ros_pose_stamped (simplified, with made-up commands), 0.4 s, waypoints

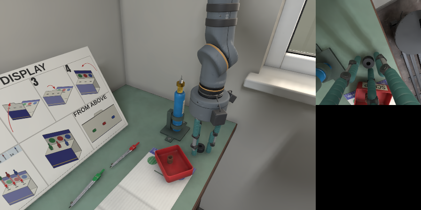R 451 -189 794, 0 0 -100, -96 -28 0, 40. Base. Camera 323 268 1258, 44 -70 -56, -84 -54 2
pose: {position: {x: 0.4508, y: -0.1889, z: 0.7940}, orientation: {x: -0.799, y: 0.601, z: 0.000, w: 0.001}}
gripper: {position: 0.0400}
base: {forward: 0.0000, left: 0.0000, turn_left: 0.000}

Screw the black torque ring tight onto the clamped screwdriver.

pose: {position: {x: 0.4507, y: -0.1889, z: 0.7931}, orientation: {x: -0.800, y: 0.601, z: 0.000, w: 0.002}}
gripper: {position: 0.0178}
base: {forward: 0.0000, left: 0.0001, turn_left: 0.000}
